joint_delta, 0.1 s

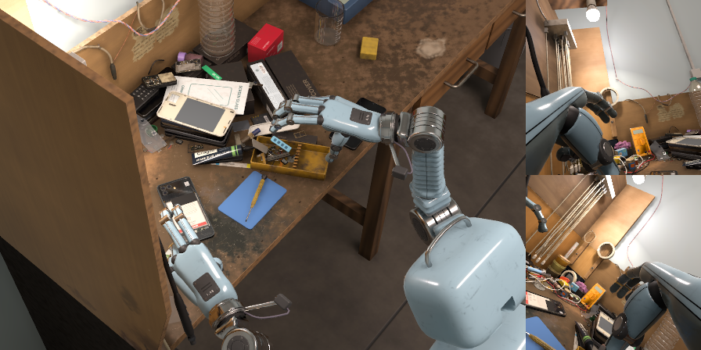R joints 72 38 23 123 50 -92 6, 678 -171 917, 45 23 -86, 78 38 50, 108, tips 16 23 126, 25 155 127, 6 155 127, -12 156 122, -28 156 103. L joints 56 74 -7 130 24 -45 83, 689 135 906, 54 -55 -64, -77 -2 -63, 108, tips 14 -29 126, 25 -155 128, 6 -155 127, -9 -63 72, -21 -61 62. Torso joints 70. Camera 79 683 2145, 39 -47 -79, -77 -64 0

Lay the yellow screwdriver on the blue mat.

done
